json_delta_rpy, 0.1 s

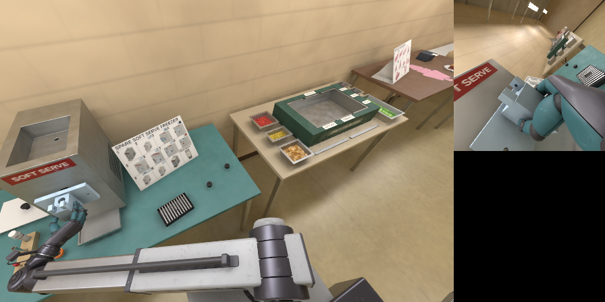R 571 578 277, 100 2 4, 2 -100 3, 42, tips 14 21 121, 21 78 123, 3 77 123, -13 77 119, -28 88 105. Base. Head -26 48. Camera 24 140 961, 60 -29 -75, -43 -90 0

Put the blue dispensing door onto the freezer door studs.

{"arm": {"position": {"x": 3.8, "y": 0.4, "z": 0.3}, "grip": 0.29, "thumb": {"thumb_x": 0.8, "thumb_y": -1.0, "thumb_z": 0.1}, "index": {"index_x": -1.2, "index_y": 0.1, "index_z": -0.9}}}
